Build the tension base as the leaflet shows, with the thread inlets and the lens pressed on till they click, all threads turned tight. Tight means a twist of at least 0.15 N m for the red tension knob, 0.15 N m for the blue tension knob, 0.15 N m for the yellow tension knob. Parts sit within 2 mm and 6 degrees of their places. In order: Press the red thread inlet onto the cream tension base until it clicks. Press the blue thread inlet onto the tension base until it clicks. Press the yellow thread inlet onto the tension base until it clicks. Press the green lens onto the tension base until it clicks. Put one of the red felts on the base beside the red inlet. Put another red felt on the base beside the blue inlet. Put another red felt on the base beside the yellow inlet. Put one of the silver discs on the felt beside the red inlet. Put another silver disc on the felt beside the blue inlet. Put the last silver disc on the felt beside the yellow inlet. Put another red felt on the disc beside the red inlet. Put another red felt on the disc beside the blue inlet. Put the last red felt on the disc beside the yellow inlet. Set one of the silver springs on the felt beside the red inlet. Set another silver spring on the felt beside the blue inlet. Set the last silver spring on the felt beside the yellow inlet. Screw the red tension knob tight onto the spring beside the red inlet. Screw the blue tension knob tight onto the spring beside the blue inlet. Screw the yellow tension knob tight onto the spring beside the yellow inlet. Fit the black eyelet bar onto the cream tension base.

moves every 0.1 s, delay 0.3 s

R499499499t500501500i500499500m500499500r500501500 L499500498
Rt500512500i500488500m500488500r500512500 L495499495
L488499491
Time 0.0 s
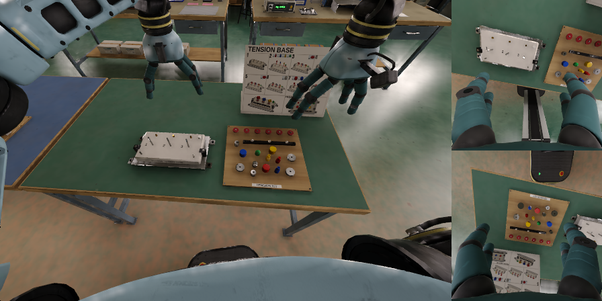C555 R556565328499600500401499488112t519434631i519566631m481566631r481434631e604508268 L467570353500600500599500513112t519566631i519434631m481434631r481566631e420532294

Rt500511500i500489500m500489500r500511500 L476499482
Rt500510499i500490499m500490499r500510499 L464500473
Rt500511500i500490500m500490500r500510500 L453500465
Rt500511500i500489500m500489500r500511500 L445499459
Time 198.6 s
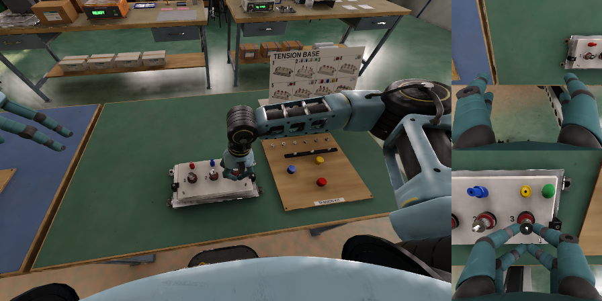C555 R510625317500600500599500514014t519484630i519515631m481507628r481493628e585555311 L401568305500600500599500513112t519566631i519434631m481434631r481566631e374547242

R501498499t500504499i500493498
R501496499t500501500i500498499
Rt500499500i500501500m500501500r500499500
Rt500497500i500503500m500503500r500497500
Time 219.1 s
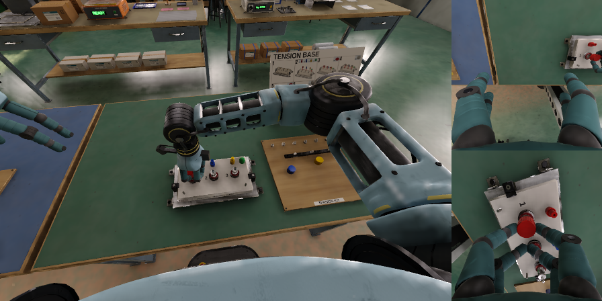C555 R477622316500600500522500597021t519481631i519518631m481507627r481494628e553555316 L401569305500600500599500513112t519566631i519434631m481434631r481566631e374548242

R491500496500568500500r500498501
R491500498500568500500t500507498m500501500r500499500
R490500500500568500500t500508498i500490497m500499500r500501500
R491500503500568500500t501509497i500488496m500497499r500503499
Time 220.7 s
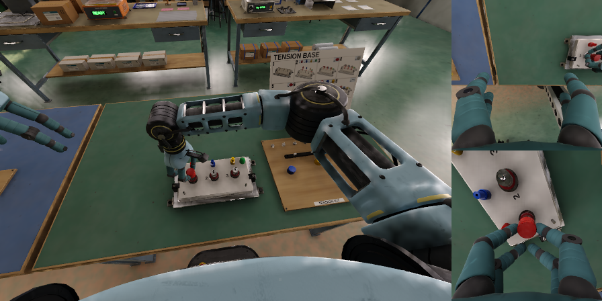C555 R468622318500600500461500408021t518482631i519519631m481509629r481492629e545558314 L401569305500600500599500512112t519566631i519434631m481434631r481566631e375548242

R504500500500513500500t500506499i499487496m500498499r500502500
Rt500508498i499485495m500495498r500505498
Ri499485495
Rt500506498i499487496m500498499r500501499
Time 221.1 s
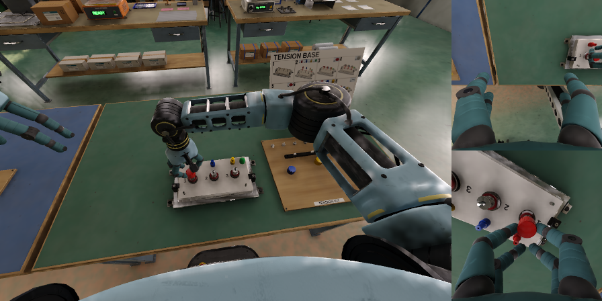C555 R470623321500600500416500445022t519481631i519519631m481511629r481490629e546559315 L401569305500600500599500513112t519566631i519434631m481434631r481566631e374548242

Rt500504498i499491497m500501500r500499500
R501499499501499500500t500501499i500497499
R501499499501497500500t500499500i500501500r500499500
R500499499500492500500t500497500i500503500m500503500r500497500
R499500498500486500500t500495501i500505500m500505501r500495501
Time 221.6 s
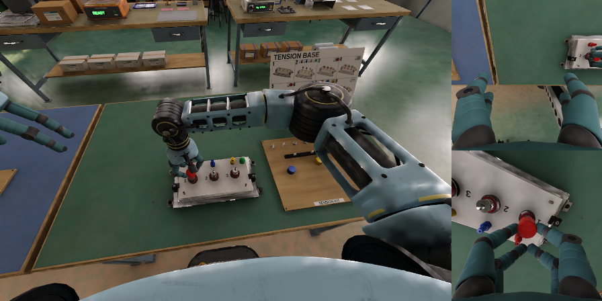C555 R470623321500600500414500448021t518482631i519520631m481508628r481493628e546559315 L401569305500600500599500513112t519566631i519434631m481434631r481566631e374548242

R498500496500474500500t500494500i500505499m500511502r500488502
R497500494500461500500t500497501i500503500m500511503r500488503
R496499492500447500500t500499500i500500499m500510502r500489502
R497499490500438500500i500499500
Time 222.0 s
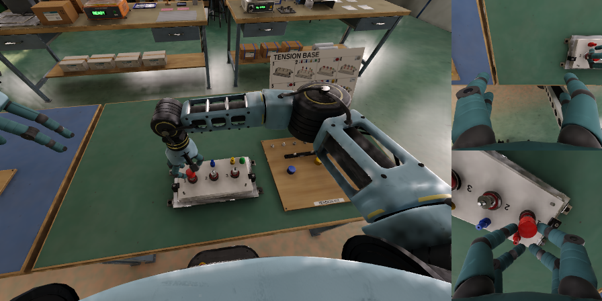C555 R469623320500600500421500439029t518478631i519523631m481512628r481489628e546558314 L401569305500600500599500513112t519566631i519434631m481434631r481566631e374548242

R498499489500432500500m500504501r500496501
R500499488500430500500
R503499488500429501500
R505499488500429501500
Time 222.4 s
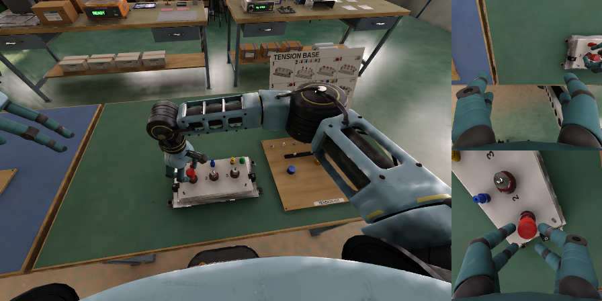C555 R468623318500600500474500403033t518476631i519525631m481522630r481478630e544558314 L401569305500600500599500513112t519566631i519434631m481434631r481566631e374548242

R508499490500429500500
R509499492500430500500
R511499493500430500500
R512499495500430500500
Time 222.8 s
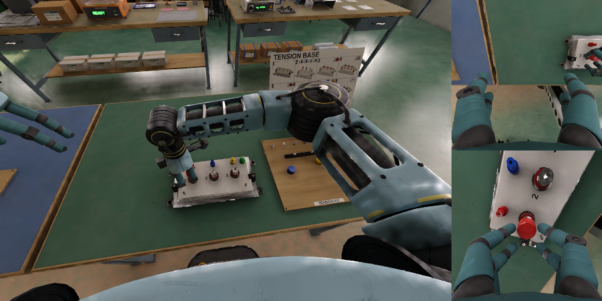C555 R468622314500600500557500418032t518476631i519524631m481524631r481476631e545558314 L401569305500600500599500513112t519566631i519434631m481434631r481566631e374548242

R512500498500429500500
R512500500500429500500
R512500503500429500500
R511499505500429500500
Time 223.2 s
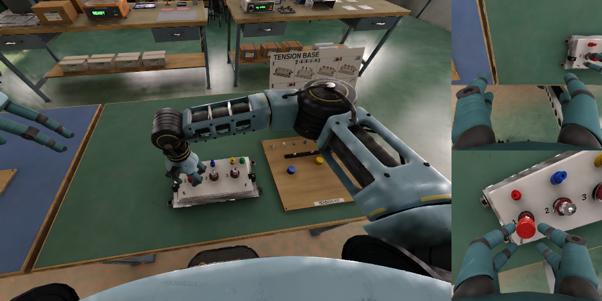C555 R472622312500600500599500490032t518476631i519524631m481524631r481476631e548557315 L401569305500600500599500513112t519566631i519434631m481434631r481566631e374548242

R509499507500429500500
R507499508500429500500
R505499509500430500500
R503499510500430500500
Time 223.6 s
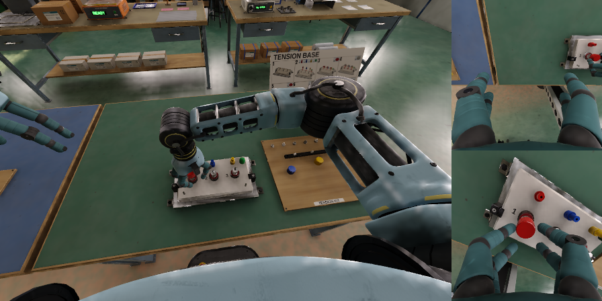C555 R475622313500600500572500569032t518476631i519524631m481524631r481476631e551556315 L401569305500600500599500513112t519566631i519434631m481434631r481566631e374548242

R501500511500429500500
R498500510500429500500
R496500509500429500500
R494499508500431500500
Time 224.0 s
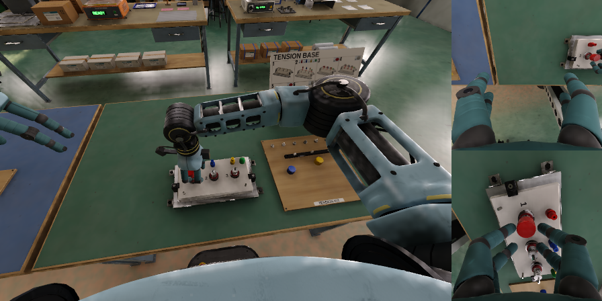C555 R477622317500600500495500600032t518476631i519524631m481524631r481476631e553556316 L401569305500600500599500513112t519566631i519434631m481434631r481566631e374548242

R494499506500441500500
R495499503500454500500
R498500501500472500500
hold
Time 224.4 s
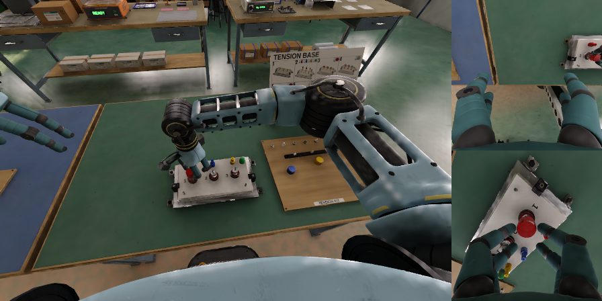C555 R475622320500600500421500562032t518476631i519524631m481524631r481476631e551556315 L401569305500600500599500513112t519566631i519434631m481434631r481566631e374548242

hold
R501499499
hold
Rt500505500i500495500m500495500r500505500
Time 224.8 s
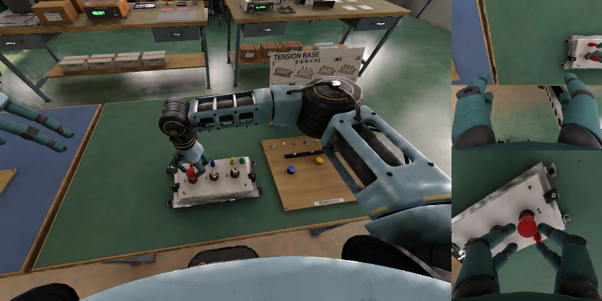C555 R474622321501600500406501533032t518476631i519524631m481524631r481476631e550556315 L401569305500600500599500513112t519566631i519434631m481434631r481566631e374548242

hold
Rt500505500m500495500r500505500
Rt500502500m500499500r500501500
Rt500505498i500491497m500492497r500509497
Rt500513495i500479492m500481492r500520492
R501500499500502501500t500518491i500471486m500473486r500527486
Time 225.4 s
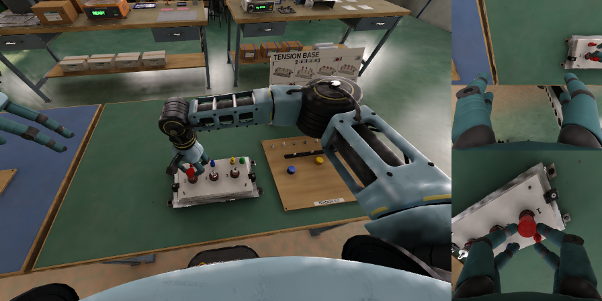C555 R474622321501600500406501533024t518481631i519521631m481519631r481481631e550556315 L401569305500600500599500513112t519566631i519434631m481434631r481566631e374548242

R503499499500511501500t500516493i500473488m500480490r500520490
R505499497500524500500t500516494i500475489m500488495r500512495
R507499495500541500500t500515495i500476490m500490496r500510496
R508499493500555500500t500514495i500477491m500491496r500509496
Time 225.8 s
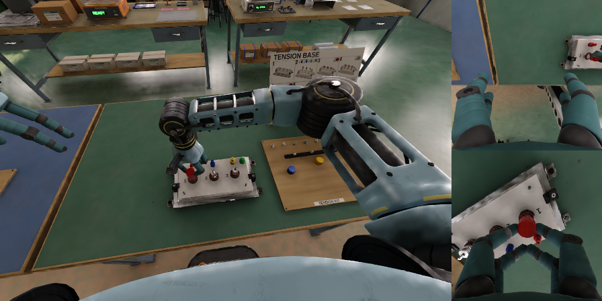C555 R474622321500600500406500535020t518483630i519519630m481506626r481495626e550556315 L401569305500600500599500513112t519566631i519434631m481434631r481566631e374548242

R507499492500564500500t500513496i500479492m500492497r500507497
R506499490500567500500t500512496i500482493m500494497r500505497e503497501
R504499489500568500500t500510497i500484494m500496498r500503498 Le500498498
R502499489500568500500t500509497i500486495m500498499r500502499
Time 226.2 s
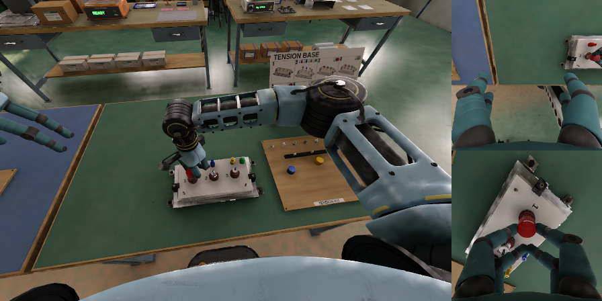C555 R476622319500600500435500576020t518483630i519519631m481506627r481495627e552556315 L401569305500600500599500513112t519566631i519434631m481434631r481566631e374548242

R500499489500568500500t501508498i500488496m500499500r500501500
R498500489500568500500i500489496m500501500r500500501
R496500491500568500500i500489497
R494500492500568500500t500507498i500490497m500501500r500499500
